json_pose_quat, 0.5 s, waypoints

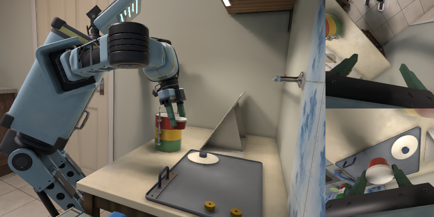R 431 -325 172, 23 -26 -94, 74 67 -1, 62. L 478 191 295, 0 0 -100, 0 100 0, 110. Base. Camera 192 -1082 346, 23 96 -16, 97 -22 4
{"right": {"position": [0.431, -0.325, 0.172], "rotation": [0.157, 0.396, 0.902, -0.073], "gripper": 0.062}, "left": {"position": [0.478, 0.191, 0.295], "rotation": [0.000, 0.000, 1.000, 0.000], "gripper": 0.110}, "base": [0.000, 0.000, 0.000]}

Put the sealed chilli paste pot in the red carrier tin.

{"right": {"position": [0.448, -0.128, 0.228], "rotation": [0.158, 0.395, 0.902, -0.074], "gripper": 0.060}}
